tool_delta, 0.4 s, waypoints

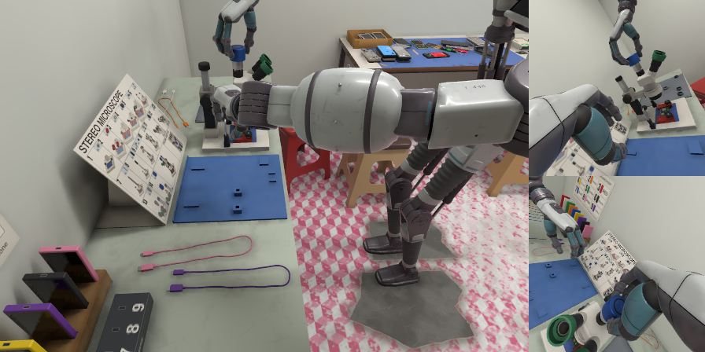R -87 348 1010, -5 100 0, -84 -4 -54, 40, tips 21 26 153, 34 86 154, 8 87 154. L -99 452 738, -23 91 36, 48 42 -77, 47, tips 21 -24 153, 34 -92 155, 9 -92 154. Base. Camera 1478, 0 65 76, 100 1 0

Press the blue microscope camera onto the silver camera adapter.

R500501508500499500487t500499500i500501500m500501500 L500500501t500500500i500499500 B500500500
